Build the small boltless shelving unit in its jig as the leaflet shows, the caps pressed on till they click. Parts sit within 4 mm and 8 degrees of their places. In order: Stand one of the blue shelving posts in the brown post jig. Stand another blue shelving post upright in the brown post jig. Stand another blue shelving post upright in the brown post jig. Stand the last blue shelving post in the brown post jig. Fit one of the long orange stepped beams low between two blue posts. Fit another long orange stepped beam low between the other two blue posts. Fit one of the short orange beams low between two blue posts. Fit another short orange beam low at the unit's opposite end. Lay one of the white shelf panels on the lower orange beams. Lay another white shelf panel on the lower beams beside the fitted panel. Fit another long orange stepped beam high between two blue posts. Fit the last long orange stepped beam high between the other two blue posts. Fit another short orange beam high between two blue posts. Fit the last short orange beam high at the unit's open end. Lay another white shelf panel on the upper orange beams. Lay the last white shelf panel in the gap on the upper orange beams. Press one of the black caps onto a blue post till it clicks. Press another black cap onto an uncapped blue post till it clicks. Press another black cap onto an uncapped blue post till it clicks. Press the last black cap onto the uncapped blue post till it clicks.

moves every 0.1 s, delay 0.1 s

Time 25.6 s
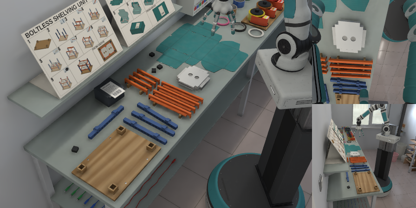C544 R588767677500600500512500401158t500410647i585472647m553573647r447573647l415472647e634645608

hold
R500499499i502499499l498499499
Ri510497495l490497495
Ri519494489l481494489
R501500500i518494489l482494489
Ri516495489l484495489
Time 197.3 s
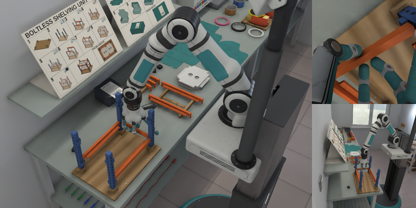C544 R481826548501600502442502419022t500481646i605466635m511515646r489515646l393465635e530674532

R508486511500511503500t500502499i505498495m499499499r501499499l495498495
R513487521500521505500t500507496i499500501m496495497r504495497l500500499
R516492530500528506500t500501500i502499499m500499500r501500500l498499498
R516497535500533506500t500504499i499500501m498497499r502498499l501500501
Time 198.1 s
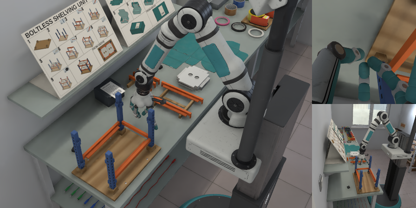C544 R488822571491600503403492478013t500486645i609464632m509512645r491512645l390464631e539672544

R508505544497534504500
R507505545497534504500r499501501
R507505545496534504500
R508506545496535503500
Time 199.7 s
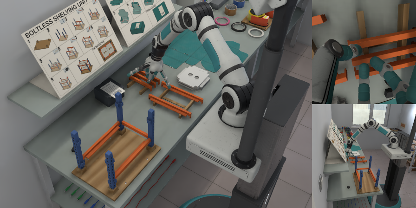C544 R498833649476597504528503596021t500481646i612464630m511515647r489515647l387464629e548701584

R505508533494526504500
R504506523496519503500
R502502512498510501500
R501500503
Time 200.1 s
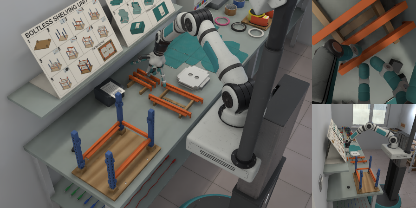C544 R500836662474596504559512580021t500481646i612464630m511515647r489515647l387464629e550710589

R500499499501500500500
hold
hold
hold
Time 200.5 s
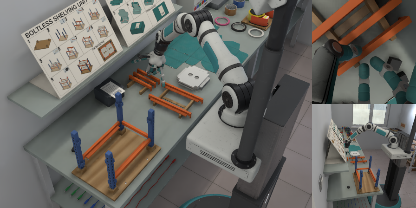C544 R500836662474596505560512579021t500481646i612464630m511515647r489515647l387464629e550710589

hold
R500498499
R500498498
hold
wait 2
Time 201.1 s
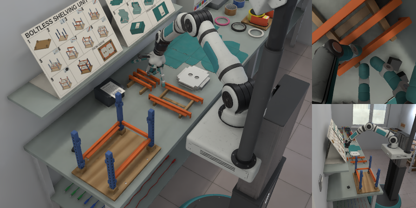C544 R499836662474596505560512579021t500481646i612464630m511515647r489515647l387464629e550709589

R501504500
R501509500501500501500
R501511499
R501509498
R501506499
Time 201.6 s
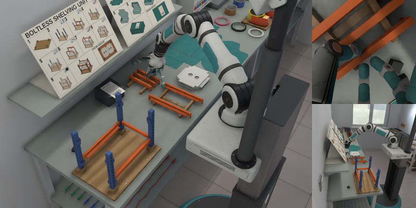C544 R500839662473596506560512579021t500481646i612464630m511515647r489515647l387464629e550711589

R500503499
hold
hold
Rt500501500m499499500r501498500
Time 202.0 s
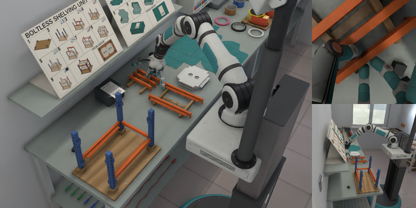C544 R499841662473596506560512579021t500481646i612464630m511515647r489515647l387464629e549713590

Rt500505500m497496500r503496500
Rr503496500
Rt500505500m497496500r503495500
Rm497495500r503495500
Rt500501499m499499499r501498499
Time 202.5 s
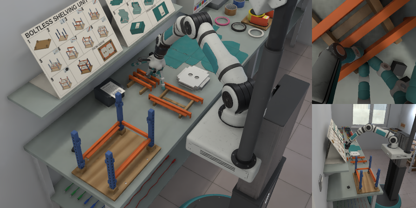C544 R499841662473596506560512579012t500486647i612464630m508511648r492511648l387464629e549713590

Rt500512493i498501502m494491493r506491493l502500502
Rt500522484i494502505m489484486r512484486l504501503
Rt500528479m485479482r515479482l506502505
Ri494502505m487480484r514480483l506502505
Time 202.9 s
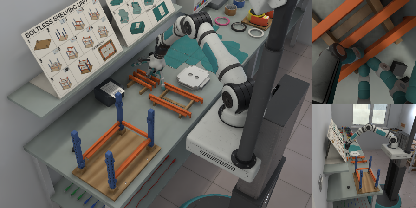C544 R499841662473596506560512579008t500488645i608465633m506510646r494510646l391464632e549713590

Rt500526481i494502505r513480483l506502505
R501497499i494502505l506502505
R501494499i494502504l506502504
R501491500i494502504l506502504
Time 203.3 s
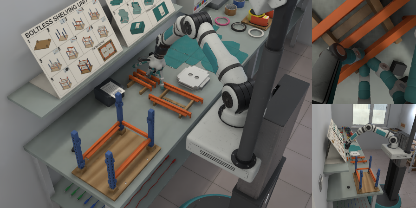C544 R500841662473596506560512579007t500488645i602467638m506510646r494510646l397466637e549713590

R501488500i493502504l506502504
R500485499i493502504l507502504
R500484499i493502504l507502504
R500489499i494502503r512479483l506502504
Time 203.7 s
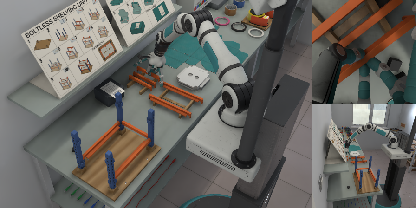C544 R500836662473596506560512579007t500488645i595469642m506510646r494510646l404469641e550710589

Rl505502503
hold
hold
R501489488501497501500
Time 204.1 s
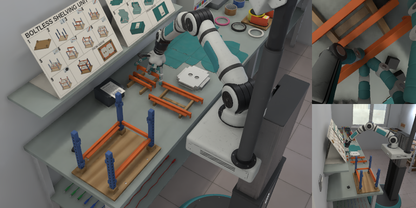C544 R499834662473596506560512579007t500488645i590471645m506510646r494510646l410471645e550708588

R501479477502495502500
R500477467503492502500i499500500m488479484l501500500
R498484461502490500500
R496490458501489499500
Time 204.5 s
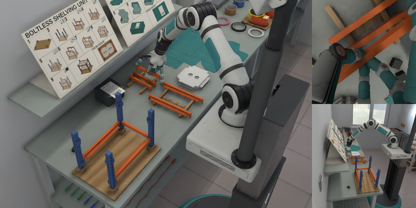C544 R499827650471595506550510586007t500488645i589471645m506510646r494510646l411471645e551695582

R495494457501489499500
R495496457501489499500
R496497457500489499500
R495498457500489499500
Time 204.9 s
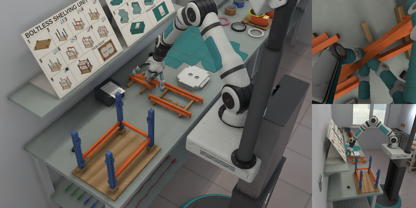C544 R497825631472596503536508593007t500488645i589471645m506510646r494510646l411471645e549687574

R494499457500489499500
R492501458500489499500
R490505460500489499500m489479483r511479483
R487512464500490500500
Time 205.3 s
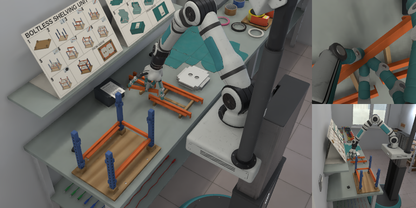C544 R494826616473596499522507597007t500488645i589471645m506510646r494510646l411471645e547683569

R487520470500492500500
R491526481499495500500
R497527493
R500520499
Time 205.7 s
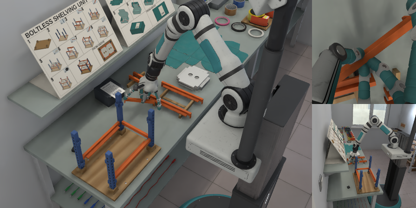C544 R489837605474596496512507599007t500488645i589471645m506509645r494509646l411471645e540688568

R501513500
R501508500
R501506500m490479484
R501504500
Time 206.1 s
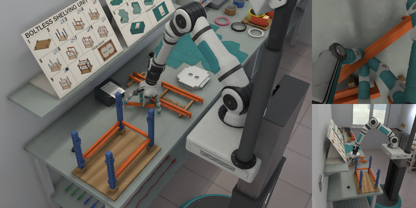C544 R489841605473596496512507599007t500488645i589471645m506509645r494509646l411471645e538691570

R501503499
R501501499
hold
hold
hold
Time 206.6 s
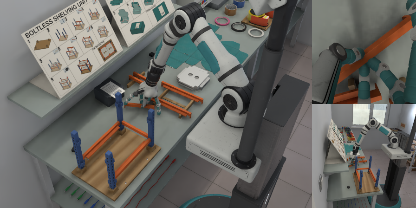C544 R489842605473596496512508599007t500488645i589471645m506509645r494509646l411471645e538692570

hold
R502500501
Rt500525481m490478484r510478483
R501500500
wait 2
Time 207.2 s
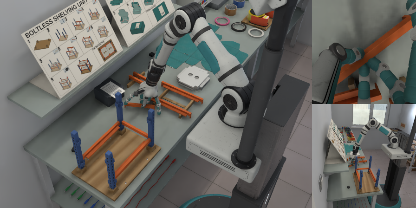C544 R490842605473596496512508599007t500488645i589471645m507509645r494509646l411471645e538692571

Rt500520487m492484489r508484489
Rt500507496m497494497r503494497
Rt500499500m501500500r499500500
hold
Rt500500499m501501499r499501499
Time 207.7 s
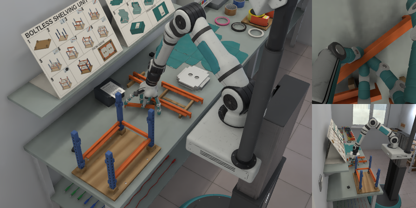C544 R490842605473596496512507599011t500485646i589471645m507510646r493510646l411471645e538692571

Rt500500499
Rt500499500i502500499m501502500r498502500l498500499
Rm501502500
Rm501502500
Rm501501500
Ri509497495m501501501r499501500l491496495
Rt500499500i515495491m501501501l485495491
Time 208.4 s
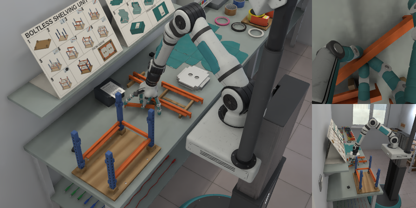C544 R489843605473596496512508599015t500484646i591471644m509513645r491512646l409471644e538692571

R501499499501500499500m501501501r499502501
R497499499501500495500t500499501i513495491l489496492
R493498500501500491500i509497493l491497493
R491498500501500488500i507498494
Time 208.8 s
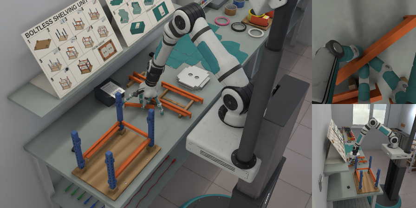C544 R489843605478598497513506599018t500483646i608465634m510514646r490514647l394465635e535693569

R491498500502500488500m501501500l495499496
R491499500502500488500i502499498
R492499501502501489500
R496498501501501493500
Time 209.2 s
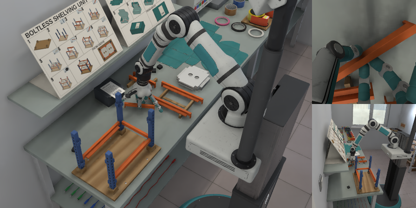C544 R485842605493600499513502599019t500483647i612464630m510514646r490514647l388464630e531695566

R500499500500500497500t500502500m499499500r501498500
Rt500506500m497496500r503496500
Rr503495500
Rt500506500m497496500r503495500
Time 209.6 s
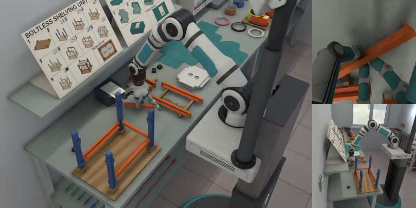C544 R484842605500600500514500599014t500486647i613463629m509513647r491513647l388464630e529697566

R501499500t500502499m500499500r501498499
R501498500501500500500t500513492i497501503m494492494r507490493l502500502
R501495500t500523484i494502505m489484487r512483486l506501505
R501491500t500529478i494502505m485479482r515478481
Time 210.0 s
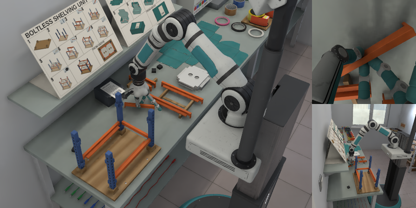C544 R484842605500600500514499599010t500488647i612464630m508511646r493511647l388464630e529696565

R501488500i494502505m487480483l506502505
R501486500i494502505m487480484r514478482l506502505
R501485500i494502505l506502505
R501490500i494502504l506502505
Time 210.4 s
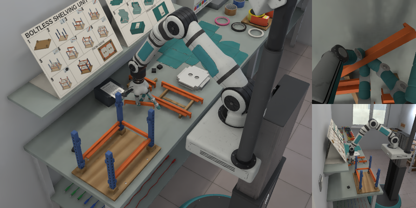C544 R484838605500600501514499599008t500489646i605466636m507511645r494511646l395466636e530693564

R501495500i494502504r513478482
Ri494502504
Ri493502504
R501497498
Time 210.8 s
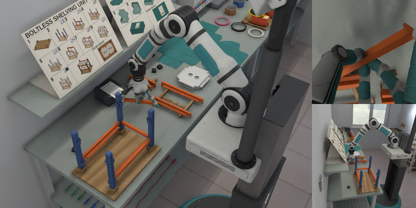C544 R484835605500600501514499599008t500489646i597468641m507511645r494511646l400467640e531692563

R498483491499501501500
R494466482499502502500i497501502m488479484
R491452474499503503500i497501502
R489446469499503503500
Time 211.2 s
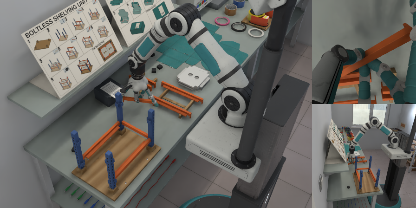C544 R483828602499600500515500599008t500489646i593470644m507511645r494511646l400467640e533686560

R489443468499504503500i499500500r513477482
R489443468498504503500
R489443468498503503500
R489444468498503503500i499501500r512477482
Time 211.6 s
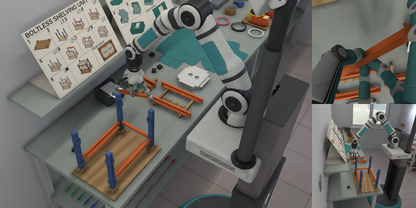C544 R477802586494600499521503598008t500489646i590470645m507511645r494511646l400467640e544668543

R488446465498504503500
R485449462498504503500
R481458455499504502500
R477469450499504502500
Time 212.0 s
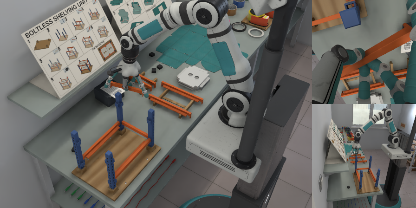C544 R471780570489599497526505596008t500489646i589471645m507511645r494510646l400467640e553660531

R473482446499504502500
R471491444499504502500m489479485
R470496443499503502500
R470498443499503502500
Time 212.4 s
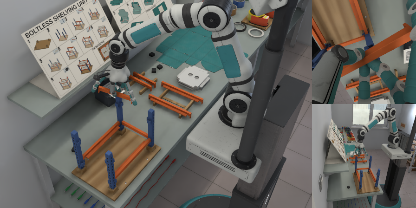C544 R459773547487599498532506595008t500489646i589471645m507511645r494510646l400467640e551660523

R471500443499504502500
R471500443499504502500
R472500445499504501500
R473501448499504501500
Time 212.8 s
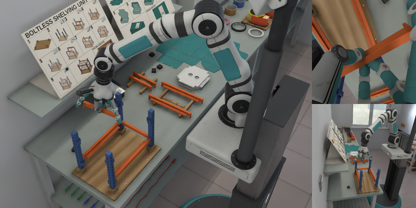C544 R445773522485599498537507593008t500489646i589471645m507511646r494510646l400467640e543663516

R477502454499503501500
R482504460499502500500
R487505469499502500500
R490506476499502500500
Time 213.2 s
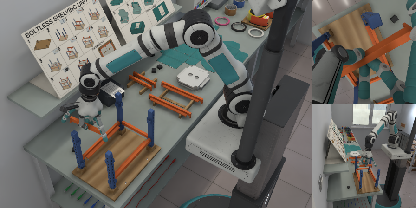C544 R436775504485599498540508591008t500489646i589471645m507511646r494510646l400467640e537667511

R493507481499502500500
R495508483499502500500m490478484r511476482
R497510485499502499500
R498511487
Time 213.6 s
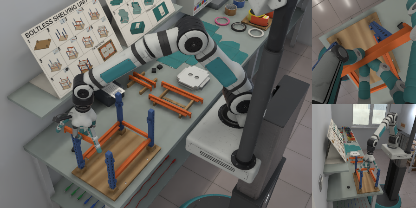C544 R432779494486599498544508590008t500489646i589471645m507510646r493510646l400467640e531671507

R500514489499502499500
R501516489499502499500
R501520489499503498500
R502525489499503497500
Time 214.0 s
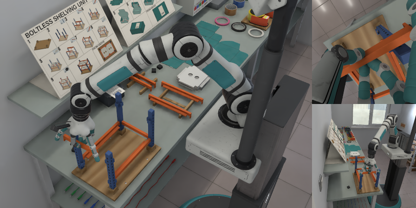C544 R432786489488599497547508588008t500489646i589471645m507510646r493510646l400467640e527675505

R503534489499504496500
R505543489499505496500
R508551492499506495500
R511555497499505495500
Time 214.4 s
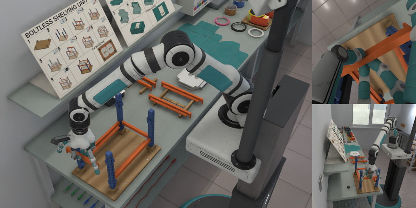C544 R433802484494600497553506585008t500489646i589471645m507510646r493510646l400467640e519684502

R513547506499504497500
R513532512499502499500
R510515510
R505504503500500500500
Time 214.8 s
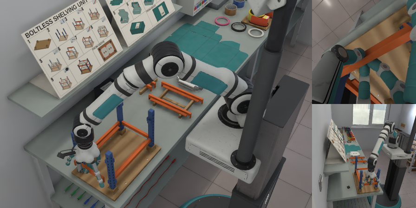C544 R437820487499600496557504582008t500489646i589471645m507510646r493510646l400467640e514690502

hold
hold
hold
hold
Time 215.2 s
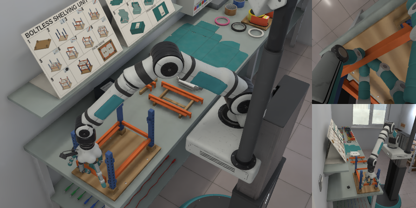C544 R438821487499600496557504582008t500489646i589471645m507510646r493510646l400467640e514690502

R502498501m491478484r510476482
hold
R501498501
hold
hold
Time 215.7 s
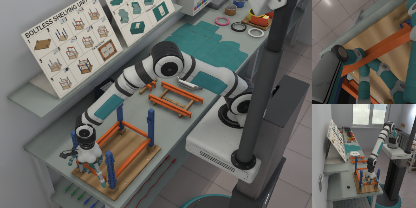C544 R438821487499600496557504582008t500489646i589471645m507510646r493510646l400467640e514690502

hold
R503498501
R504498503501498500500
R504499505501497500500
R504499505501496500500
R504499504500495500500
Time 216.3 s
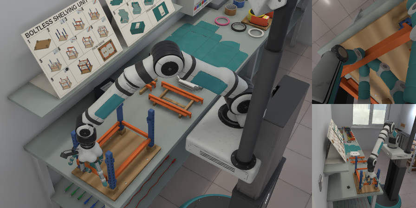C544 R439821488499600497555503584008t500489646i589471645m507510646r493510646l400467640e514689503

R505499503500495500500
R506499503500497500500
R506498504500500500500
R505498504500504500500
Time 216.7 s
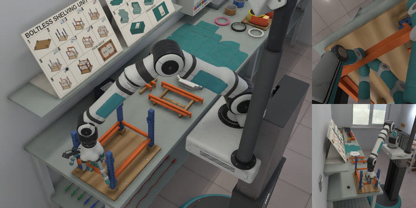C544 R440821490499600497550503587008t500489646i589471645m507510646r493510646l400467640e515688504

R505499505500505500500
R504499504500505500500
R503499503500504500500
R502501502500503500500
